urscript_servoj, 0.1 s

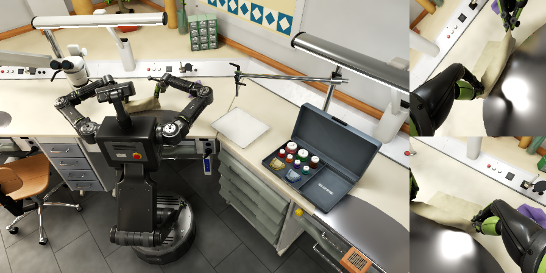R joints 98 33 -92 96 84 -55 62, 531 -8 109, -18 37 -91, 96 25 -8, 0, tips 18 49 123, 26 54 127, 5 38 119, -10 43 56, -22 42 51. L joints 94 53 -79 114 77 -82 46, 471 187 113, -14 3 -99, -96 25 14, 0, tips 15 -40 125, 22 -45 124, 6 -51 127, -10 -43 56, -22 -42 51. Torso joints 356. Base. Camera -938 -536 1235, 69 10 -71, 8 -99 -6
servoj([1.7167, 0.5696, -1.6077, 1.6729, 1.4610, -0.9525, 1.0764]) # right
rq_move(255) # right
set_thumb([0.018, 0.049, 0.123]) # right
set_index([0.026, 0.054, 0.127]) # right
set_middle([0.005, 0.038, 0.119]) # right
set_ring([-0.010, 0.043, 0.056]) # right
set_little([-0.022, 0.042, 0.051]) # right
servoj([1.6407, 0.9308, -1.3747, 1.9819, 1.3491, -1.4309, 0.8046]) # left
rq_move(255) # left
set_thumb([0.015, -0.040, 0.125]) # left
set_index([0.022, -0.045, 0.124]) # left
set_middle([0.006, -0.051, 0.127]) # left
set_ring([-0.010, -0.043, 0.056]) # left
set_little([-0.022, -0.042, 0.051]) # left
set_torso([0.356])
set_base([0.000, 0.000, 0.0000])

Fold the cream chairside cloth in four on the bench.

servoj([1.7166, 0.5697, -1.6076, 1.6727, 1.4616, -0.9523, 1.0755]) # right
set_thumb([0.019, 0.080, 0.105]) # right
set_index([0.018, 0.032, 0.117]) # right
set_middle([0.004, 0.033, 0.115]) # right
set_little([-0.021, 0.041, 0.051]) # right
set_thumb([0.020, -0.080, 0.105]) # left
set_index([0.018, -0.030, 0.116]) # left
set_middle([0.004, -0.030, 0.114]) # left
set_little([-0.021, -0.041, 0.052]) # left
